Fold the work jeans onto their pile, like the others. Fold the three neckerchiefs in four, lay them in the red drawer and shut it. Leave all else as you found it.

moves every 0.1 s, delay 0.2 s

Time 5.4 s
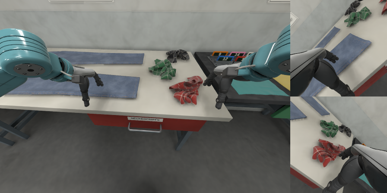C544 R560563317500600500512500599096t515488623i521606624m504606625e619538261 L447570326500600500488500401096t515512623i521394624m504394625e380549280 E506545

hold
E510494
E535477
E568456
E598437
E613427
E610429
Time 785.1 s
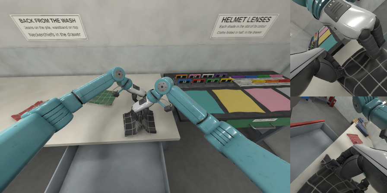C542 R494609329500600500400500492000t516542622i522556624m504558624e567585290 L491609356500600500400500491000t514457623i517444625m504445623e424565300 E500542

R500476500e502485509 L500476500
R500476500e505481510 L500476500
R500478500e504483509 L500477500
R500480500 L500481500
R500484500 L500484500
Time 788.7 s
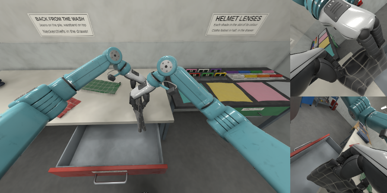C542 R494589330500600500400500492000t517542622i522556624m504558624e567573297 L491589356500600500400500491000t514457623i517444625m504445623e423555303 E500542

B480497503
hold
hold
hold
hold
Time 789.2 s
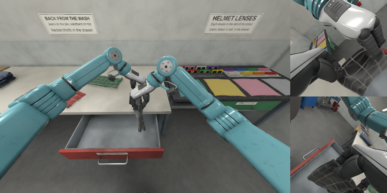C541 R493589330500600500400500492000t517542622i522556624m504558624e567574297 L491589356500600500400500491000t514457623i517444625m504445623e423555303 E500542

hold
hold
hold
hold
hold
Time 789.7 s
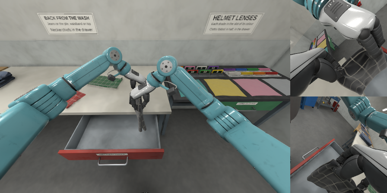C542 R494589329500600500400500492000t517542622i522556624m504558624e567573296 L491589356500600500400500491000t514457623i517444625m504445623e423555303 E500542

hold
hold
hold
hold
hold
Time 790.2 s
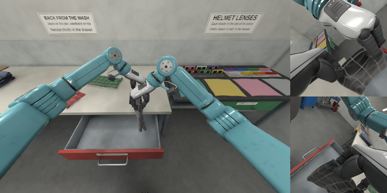C542 R494589329500600500400500492000t517542622i522556624m504558624e567573296 L491589356500600500400500491000t514457623i517444625m504445623e423555303 E500542

hold
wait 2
R507500498e511498499 L508500498
R515501496500501500500e521496498 L516501496500501500500
R523502495500502500500e526500495 L525502494500502500500
R528502493500502500500e527504492 L529503493500502500500
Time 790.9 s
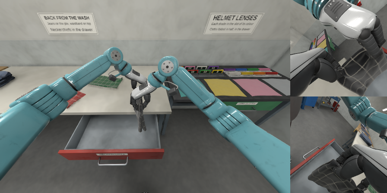C542 R496589329500600500400500492000t517542622i522556624m504558624e572573296 L495589355500600500400500492000t514457623i517444625m504445623e425555303 E500542

R529503493499502500500 L531503493500503500500
R529502493499502500500 L531502493
R529503492500503500500 L532502492500502500500
R530503492 L532502492500502500500
R530502493499502500500 L532502493501503500500
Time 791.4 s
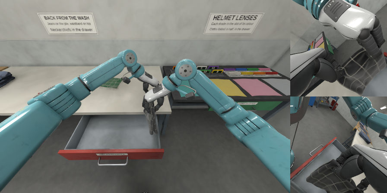C542 R511590325500600500400500497000t517542622i522556624m504558624e585575291 L510591351500600499400500496000t514457623i517444625m504445623e436555304 E500542

R529502493499502500500 L531502493
R526503493500502499500 L528503493500502500500
R524502494500502499500 L525502494500502500500e520493499
R519502495 L521501495e516491499
R514501496499501500500 L516500496500501499500e512492500
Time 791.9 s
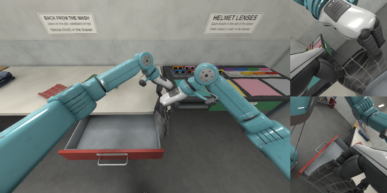C542 R524592321500600500400500500000t516542622i522556624m504558624e595577285 L524592347500600500400500500000t514457623i517444625m504445623e447554304 E500542

R508501498 L509501497500501499500
hold
hold
hold
hold
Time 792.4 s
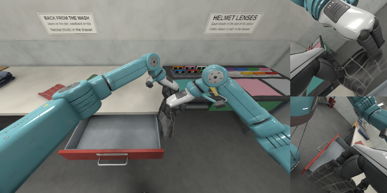C542 R530592320500600499400500501000t516542622i522556624m504558624e600577281 L530592346500600500400500501000t514457623i517444625m504445623e452551303 E500542

hold
hold
R500500501 L499500502
hold
hold
